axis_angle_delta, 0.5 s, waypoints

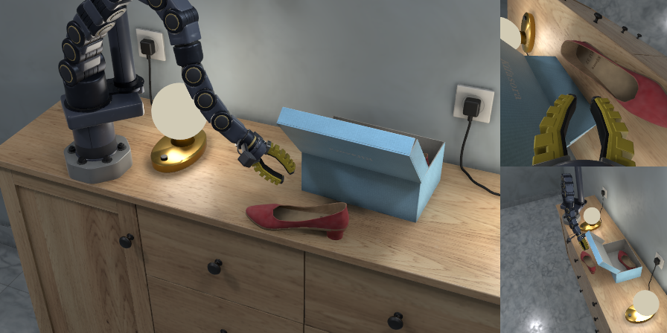R 385 339 138, 36 63 -69, -21 -66 -72, 19. Camera 1608 -138 1052, -78 26 -57, 34 94 -3

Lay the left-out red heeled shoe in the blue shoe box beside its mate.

position: 0.4 2.0 -3.6; rotation: -0.36 -0.66 0.66 54.5; gripper: 1.8
